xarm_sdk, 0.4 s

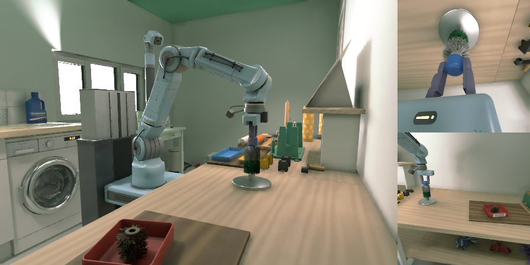R 554 -60 971, 0 0 -100, -5 100 0, 30. Camera 748 -856 1091, -45 89 -12, 89 45 0
arm.set_servo_cartesian([553.7, -60.3, 971.0, -179.8, -0.1, -177.0])
arm.set_gripper_position(358)

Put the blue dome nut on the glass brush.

arm.set_servo_cartesian([565.0, -65.5, 969.9, -179.8, 0.1, -226.7])
arm.set_gripper_position(0)
